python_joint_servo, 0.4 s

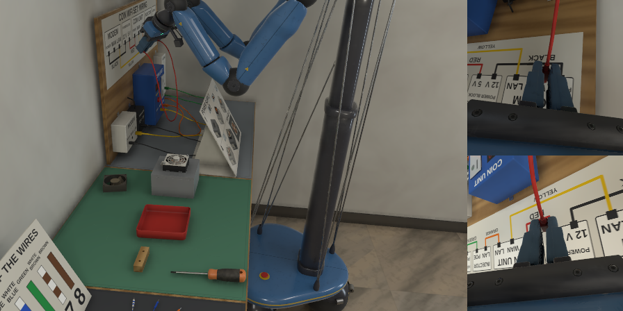R joints -30 32 103 -31 -99 31, 645 -29 457, 67 -21 -71, 30 95 0, 11. L joints 2 24 120 14 -104 -12, 621 177 456, 63 -21 -74, 32 95 0, 11. Torso joints 838. Base. Camera 26 1566 805, 15 -88 -46, -98 -20 6
right.servo_j([-0.516, 0.567, 1.795, -0.549, -1.735, 0.547])
right.gripper.move(0.011)
left.servo_j([0.028, 0.426, 2.092, 0.243, -1.809, -0.209])
left.gripper.move(0.011)
torso.move(0.838)
base.move(0.000, 0.000, 0.000)

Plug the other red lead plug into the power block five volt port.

right.servo_j([-0.520, 0.569, 1.791, -0.553, -1.736, 0.549])
right.gripper.move(0.000)
left.servo_j([0.033, 0.425, 2.092, 0.248, -1.809, -0.211])
left.gripper.move(0.000)
base.move(0.012, -0.090, -0.008)
